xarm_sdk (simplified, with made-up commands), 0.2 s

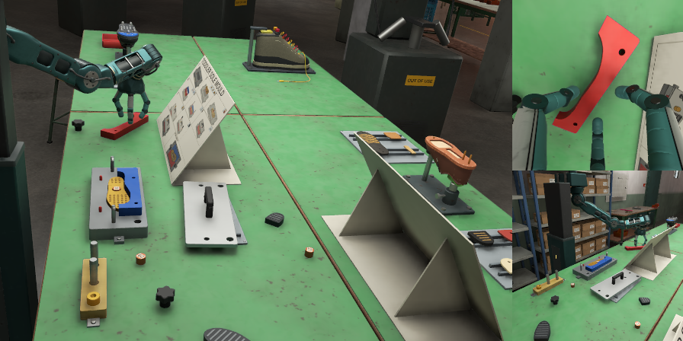R 475 -360 54, 0 0 -100, -52 -85 0, 63, tips 0 -40 153, 34 20 153, -34 20 153. Base. Camera -1311 -400 746, 87 -22 -44, -19 -98 11
arm.set_servo_cartesian([475.2, -360.4, 54.1, -179.9, 0.2, -31.3])
arm.set_gripper_position(363)
arm.move_thumb(0.0, -40.3, 152.9)
arm.move_index(34.2, 19.8, 152.8)
arm.move_middle(-34.5, 19.9, 152.6)
base.move(0.0, 0.0, 0.0)

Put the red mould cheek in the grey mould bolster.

arm.set_servo_cartesian([475.5, -360.2, 53.3, -179.9, -0.1, -31.4])
arm.set_gripper_position(365)
arm.move_thumb(0.0, -40.5, 152.9)
arm.move_index(34.4, 20.0, 152.9)
arm.move_middle(-34.5, 20.1, 152.7)
base.move(-0.1, 0.0, 0.0)
